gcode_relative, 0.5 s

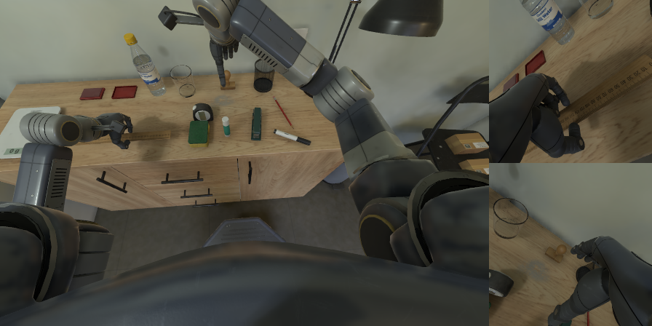R 577 25 186, 0 0 -100, 100 0 0, 96, tips 15 -12 123, 21 106 124, 4 106 125, -13 107 122, -28 104 102. L 459 363 30, 1 0 -100, -100 0 -1, 18, tips 17 -24 107, 17 -68 108, 6 -45 64, -10 -41 57, -22 -41 52. Camera 94 -3 535, 43 -3 -90, -8 -100 0

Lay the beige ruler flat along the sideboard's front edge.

T2 G91 G1 X-24.0 Y-0.3 Z-25.7 A0.0 B0.0 C0.0 S2.3
